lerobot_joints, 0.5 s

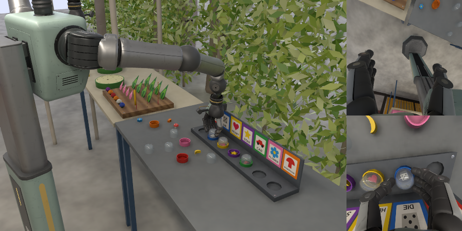R joints 79 25 -107 48 -67 10 43, 647 -280 61, -1 6 -100, 31 95 5, 41, tips 0 -29 145, 23 23 146, 0 30 147, -23 24 145. L joints 164 58 -119 144 -83 51 -101, 299 262 460, -1 -1 -100, 1 -100 1, 126, tips 0 76 145, 23 -74 147, 0 -74 147, -23 -74 147. Torso joints 847. Base. Camera -397 -1148 780, 61 67 -43, 73 -68 -2
{"right_j1.pos": 79.5, "right_j2.pos": 25.5, "right_j3.pos": -106.6, "right_j4.pos": 48.1, "right_j5.pos": -66.8, "right_j6.pos": 9.7, "right_j7.pos": 43.4, "right_grip.pos": 33, "right_thumb_x.pos": 0.0, "right_thumb_y.pos": -28.7, "right_thumb_z.pos": 145.3, "right_index_x.pos": 23.0, "right_index_y.pos": 23.2, "right_index_z.pos": 145.6, "right_middle_x.pos": 0.0, "right_middle_y.pos": 30.0, "right_middle_z.pos": 147.4, "right_ring_x.pos": -23.0, "right_ring_y.pos": 23.9, "right_ring_z.pos": 145.5, "left_j1.pos": 164.3, "left_j2.pos": 58.2, "left_j3.pos": -119.3, "left_j4.pos": 143.7, "left_j5.pos": -83.5, "left_j6.pos": 50.7, "left_j7.pos": -100.9, "left_grip.pos": 100, "left_thumb_x.pos": 0.0, "left_thumb_y.pos": 75.7, "left_thumb_z.pos": 144.9, "left_index_x.pos": 23.0, "left_index_y.pos": -74.0, "left_index_z.pos": 146.6, "left_middle_x.pos": 0.0, "left_middle_y.pos": -74.0, "left_middle_z.pos": 146.6, "left_ring_x.pos": -23.0, "left_ring_y.pos": -74.0, "left_ring_z.pos": 146.6, "t1.pos": 846.6, "forward.pos": 0.0, "left.pos": 0.0, "turn_left.pos": 0.0}

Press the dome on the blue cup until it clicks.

{"right_j1.pos": 80.1, "right_j2.pos": 27.7, "right_j3.pos": -105.4, "right_j4.pos": 51.1, "right_j5.pos": -66.8, "right_j6.pos": 9.3, "right_j7.pos": 43.9, "right_grip.pos": 43, "right_thumb_x.pos": 0.0, "right_thumb_y.pos": -36.5, "right_thumb_z.pos": 145.3, "right_index_x.pos": 23.0, "right_index_y.pos": 33.7, "right_index_z.pos": 146.6, "right_middle_x.pos": 0.0, "right_middle_y.pos": 35.4, "right_middle_z.pos": 147.3, "right_ring_x.pos": -23.0, "right_ring_y.pos": 34.3, "right_ring_z.pos": 146.5, "left_j1.pos": 164.4, "left_j2.pos": 58.2, "left_j3.pos": -119.2, "left_j4.pos": 143.7, "left_j5.pos": -83.4, "left_j6.pos": 50.7, "left_j7.pos": -100.8, "left_grip.pos": 100, "left_thumb_x.pos": 0.0, "left_thumb_y.pos": 75.7, "left_thumb_z.pos": 144.9, "left_index_x.pos": 23.0, "left_index_y.pos": -74.0, "left_index_z.pos": 146.6, "left_middle_x.pos": 0.0, "left_middle_y.pos": -74.0, "left_middle_z.pos": 146.6, "left_ring_x.pos": -23.0, "left_ring_y.pos": -74.0, "left_ring_z.pos": 146.6, "t1.pos": 846.7, "forward.pos": -0.1, "left.pos": 0.2, "turn_left.pos": 0.0}
